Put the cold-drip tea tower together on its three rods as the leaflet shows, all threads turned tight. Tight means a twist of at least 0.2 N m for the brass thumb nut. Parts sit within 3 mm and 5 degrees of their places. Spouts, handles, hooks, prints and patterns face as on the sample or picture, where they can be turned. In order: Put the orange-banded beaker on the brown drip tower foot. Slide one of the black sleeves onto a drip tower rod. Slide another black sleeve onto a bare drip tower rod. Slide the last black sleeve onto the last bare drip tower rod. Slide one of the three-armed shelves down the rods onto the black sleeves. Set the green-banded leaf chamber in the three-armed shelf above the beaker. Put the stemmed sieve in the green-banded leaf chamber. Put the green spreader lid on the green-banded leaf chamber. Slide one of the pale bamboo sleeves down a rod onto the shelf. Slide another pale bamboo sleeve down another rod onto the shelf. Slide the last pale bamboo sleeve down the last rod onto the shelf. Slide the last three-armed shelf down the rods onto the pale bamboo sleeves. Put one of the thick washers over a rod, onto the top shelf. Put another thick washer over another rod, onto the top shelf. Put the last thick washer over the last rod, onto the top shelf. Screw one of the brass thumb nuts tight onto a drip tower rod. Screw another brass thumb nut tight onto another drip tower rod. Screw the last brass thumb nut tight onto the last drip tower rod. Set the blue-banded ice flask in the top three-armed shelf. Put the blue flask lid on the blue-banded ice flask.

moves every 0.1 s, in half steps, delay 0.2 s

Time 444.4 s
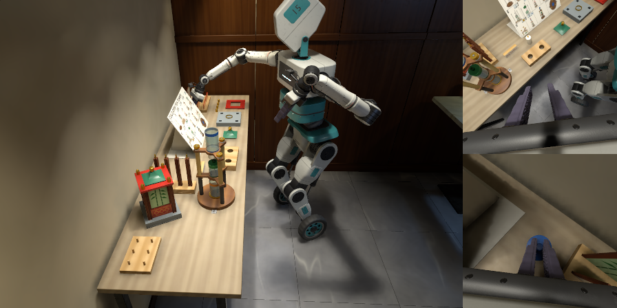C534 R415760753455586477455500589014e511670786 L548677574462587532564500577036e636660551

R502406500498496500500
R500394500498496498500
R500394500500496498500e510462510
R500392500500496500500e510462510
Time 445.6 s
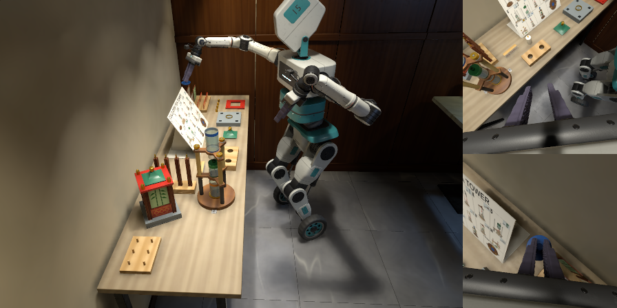C534 R415693753457586473448500585014e516650790 L548677574462587532564500577036e636660551

R505392495
R507396493500498500500
R510404492502496500500
R508426491
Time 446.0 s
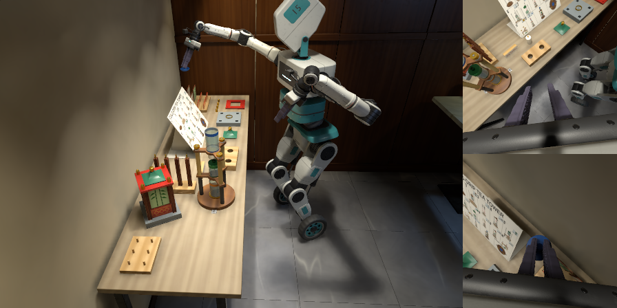C534 R416670752458586472446501584014e513640784 L548677574462587532564500577036e636660551

R508448491
R503474494500500500500
R500492500
hold
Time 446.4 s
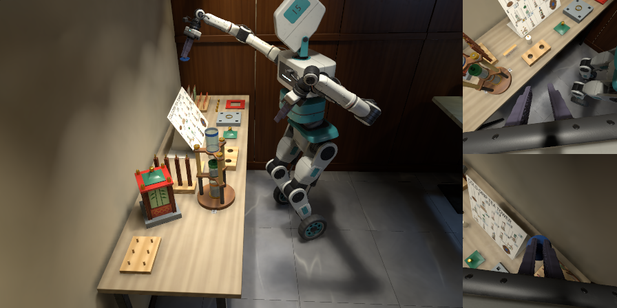C534 R418658750458587472445500583014e512634779 L548677574462587532564500577036e636660551

hold
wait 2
B500500502
B500500508
B500500516
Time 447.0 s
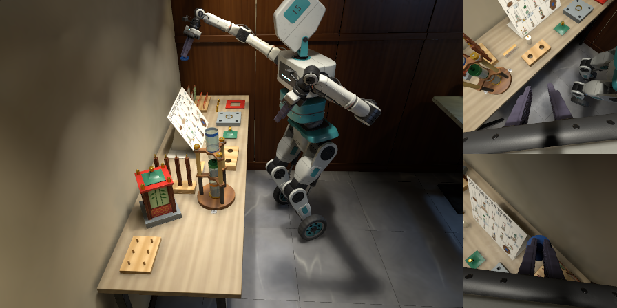C534 R418658751458586472445500583014e512634779 L548677574462587532564500577036e636660551

B500500524
R501500496 B500500533
L502500498 B500500541
B499500548
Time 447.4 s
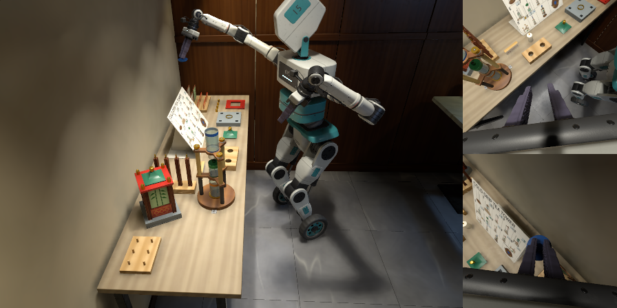C534 R415658740460586470440500580014e506634772 L554677571460587530560500580036e645660553

R498498498 B499500554
B499500560
R500500498 B500500566
B500500571
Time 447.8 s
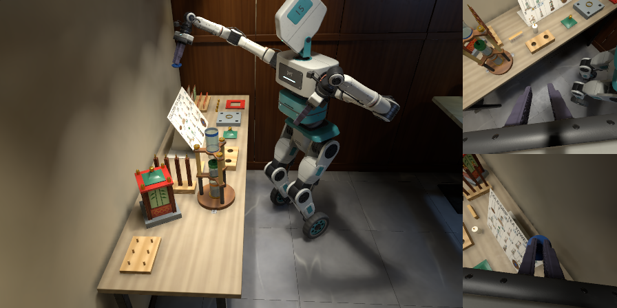C534 R409658710465587464428500570014e493634755 L573677565456587523547500588036e667660562

L502500500 B499500574
B499500577
R500498500 B499500580
B500500581
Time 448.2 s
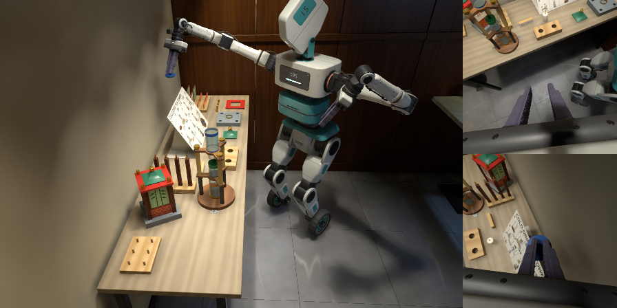C534 R408658667474587458415500553014e481634728 L600677561452587513526500596036e693661580

R500500498 B500500582
B499500581
B499500580
B499500577
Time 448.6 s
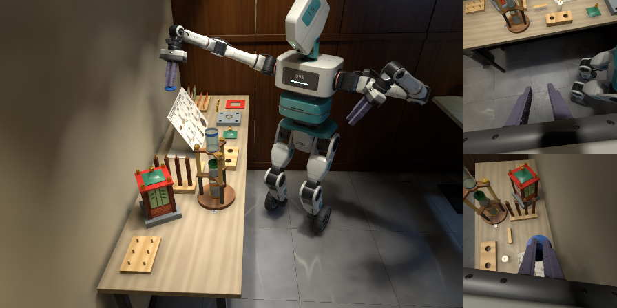C534 R419658619485587452405500530014e474634696 L632677564450587501502500600036e717661605

B499500574
B499500570
R500498502 B500500566
B500500560
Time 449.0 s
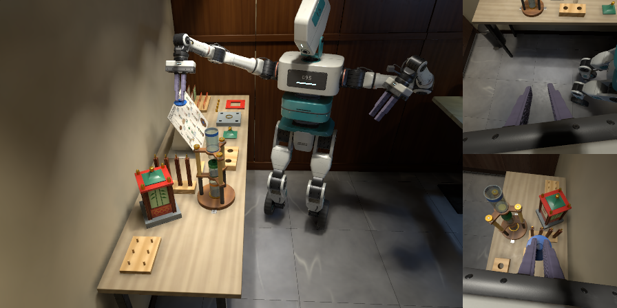C534 R440658578496587450400500507014e476634667 L659677574451587489478500598036e733661633

B500500554
L498500500 B499500548
R498500502 B499500540
B500500532
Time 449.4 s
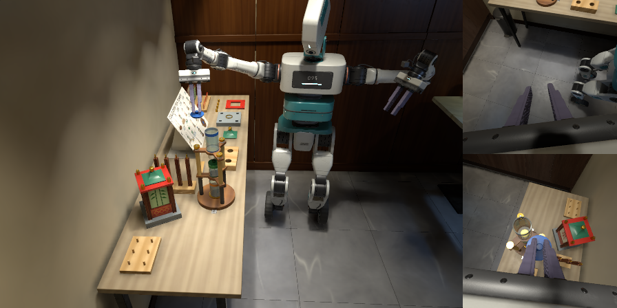C534 R462658551505587450401500489014e481634645 L679677586454587480461500592036e740661656

R498500502 B500500524
L498500498 B500500516
R497500504 B500500508
hold
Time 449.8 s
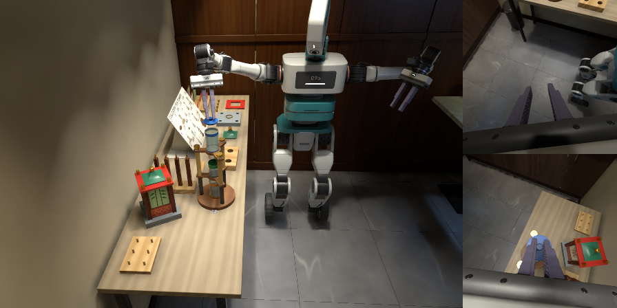C534 R475658539510587451402500480014e484634636 L687677593456587476453500588036e742660666

hold
hold
hold
R495512505
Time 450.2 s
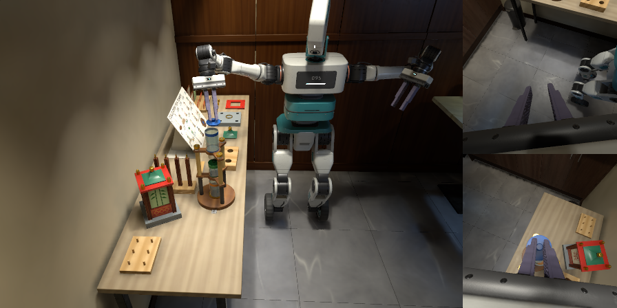C534 R476658538510586451402500479014e484634636 L688677593456587476452500588036e742660667

R490526512
R487532516
R487528516
R492518509
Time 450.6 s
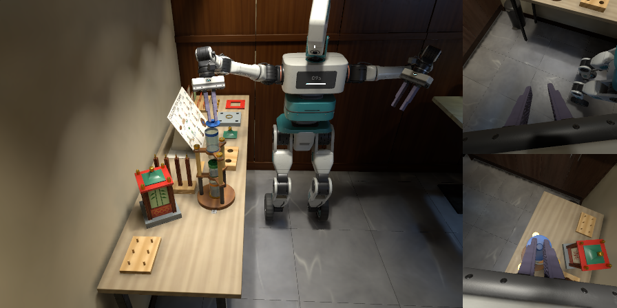C534 R475662540510586451402500479014e481637639 L688677593456587476452500588036e742660667

R497510504
hold
hold
hold
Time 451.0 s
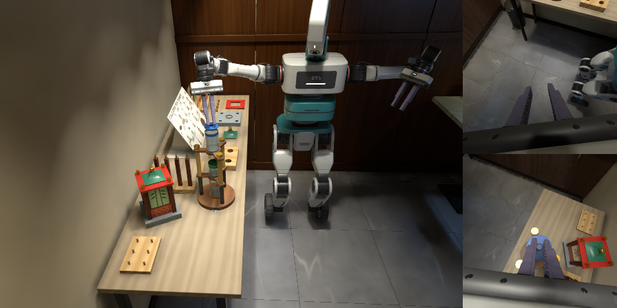C534 R473665541510586451402500479014e479639641 L688677593456587476452500588036e742660667

R500502500
R500506500
R500510500
R500510500
R500510500
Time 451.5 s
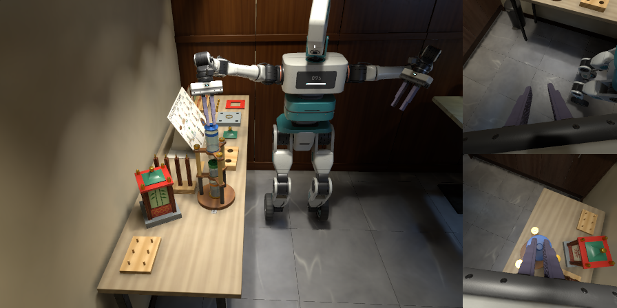C534 R473666541510586451402500479014e479639642 L688677593456587476452500588036e742660667

R500510500
R500510500
R500510500
R500510500
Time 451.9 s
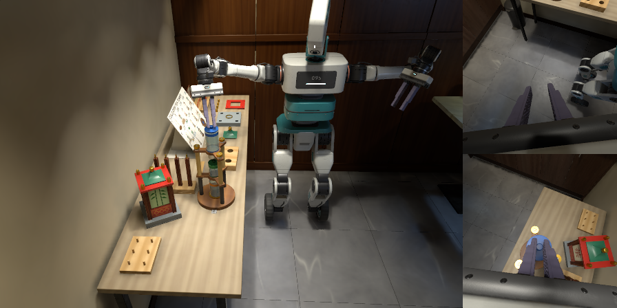C534 R473669541510586451402500479014e478641642 L688677593456587476452500588036e742660667

hold
R500504500
hold
hold
R500504500500500500514
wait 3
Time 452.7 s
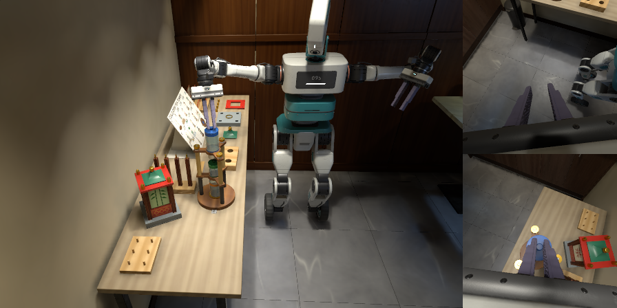C534 R473670541510586450402500479014e477641643 L688677593456587476452500588036e742660667

hold
hold
R499492504
R498480510
R497472516
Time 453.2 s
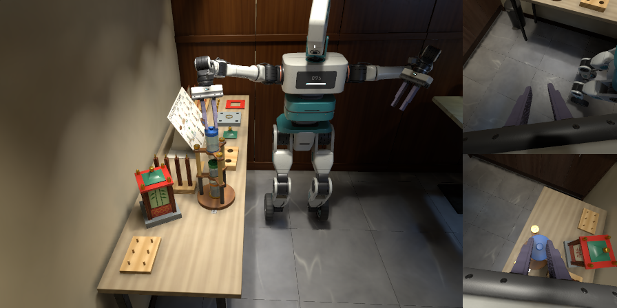C534 R473670541510586451402500479028e477641643 L688677593456587476452500588036e742660667

R497470518
R496466526
R490454543
R488454559
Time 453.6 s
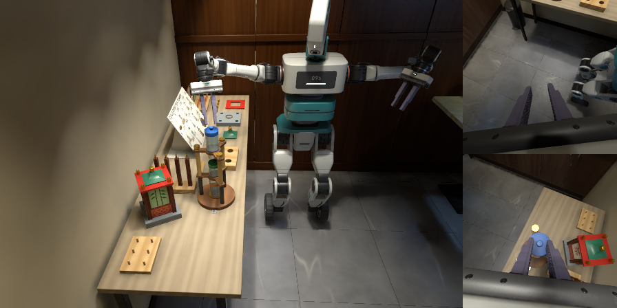C534 R473664545510586451402500479028e477640645 L688677593456587476452500588036e742660667

R487464565
R488478555
R492488535
R497494518
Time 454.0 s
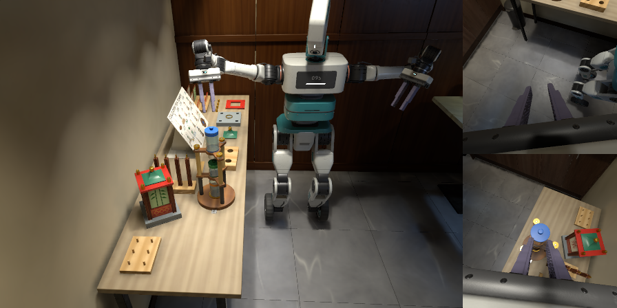C534 R470655557510586450402500479028e474640653 L688677593456587476453500588036e742660667

R499498508
R500500502
hold
hold
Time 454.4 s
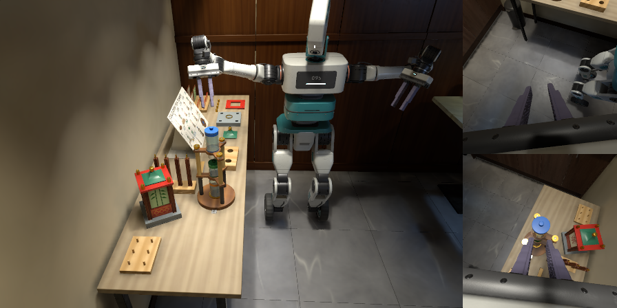C534 R469654561510586450402500479028e473641654 L688677593456587476452500588036e742660667

hold
hold
hold
hold
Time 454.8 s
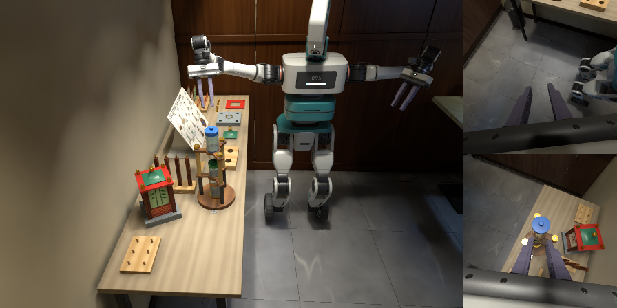C534 R469654561510586451402500479028e473640654 L688677593456587476452500588036e742660667

hold
hold
hold
hold
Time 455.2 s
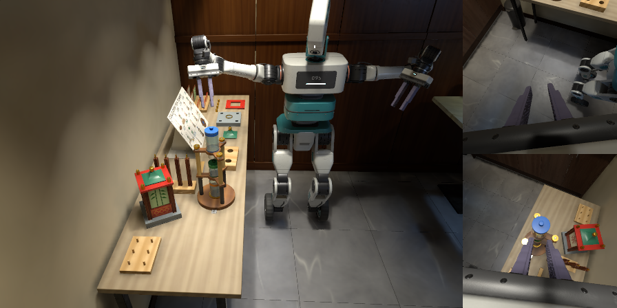C534 R469654561510586451402500479028e473640654 L688677593456587476452500588036e742660667

done
